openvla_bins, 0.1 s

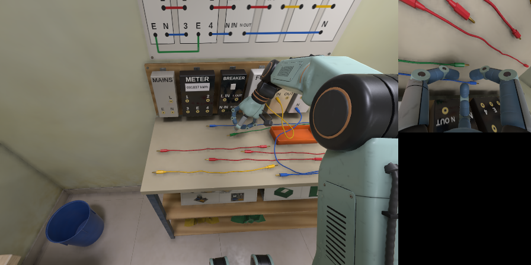R 163 -24 685, -36 65 67, -93 -25 -25, 22, tips 0 -19 133, 16 9 133, -17 9 133. Base. Camera 535, 0 -70 -72

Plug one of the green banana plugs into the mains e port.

128 128 128 128 119 117 40 128 128 128 128 128 128 128 128 128 128 128 128
